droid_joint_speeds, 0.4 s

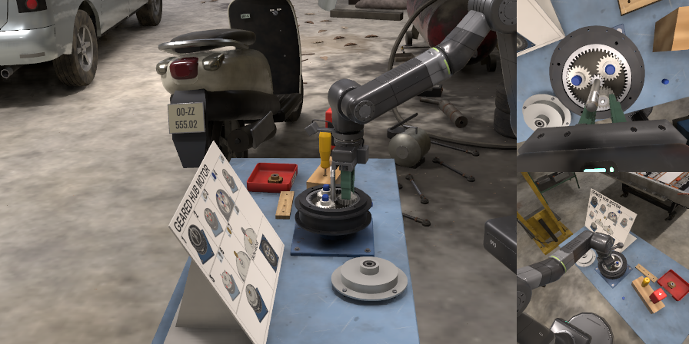R joints 2 33 79 0 67 34, 565 -81 122, 0 0 -100, -59 -81 0, 23. Torso joints 412. Base. Camera 1152 1338 806, -24 -89 -38, -96 27 -4

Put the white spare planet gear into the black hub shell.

[0.00, 0.02, 0.02, 0.00, -0.04, 0.00, 1.00, 0.000, 0.000, 0.000, 0.000]
